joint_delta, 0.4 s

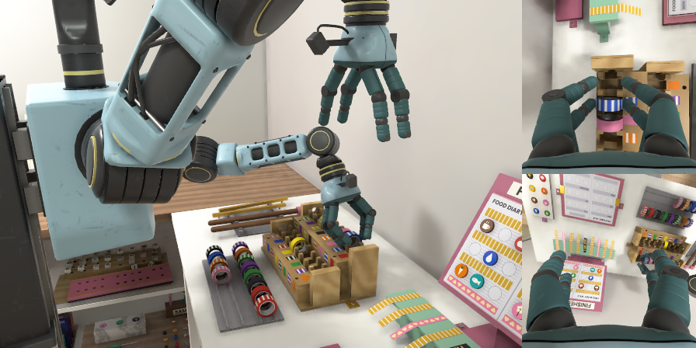R joints -11 133 36 104 -44 95 125, 393 -268 416, 0 0 -100, 0 100 0, 112, tips 19 -66 131, 19 66 131, -19 66 131, -19 -66 131. L joints 56 1 -49 65 61 -81 32, 542 -91 120, 2 -51 -86, -97 20 -14, 29, tips 19 24 130, 19 -22 130, -19 -27 131, -19 27 131. Torso joints 709. Base. Camera -15 -735 532, 44 85 -30, 88 -47 -3

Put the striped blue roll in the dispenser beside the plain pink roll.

L497500499500498504499514t500506501i500492501m500497500r500503500
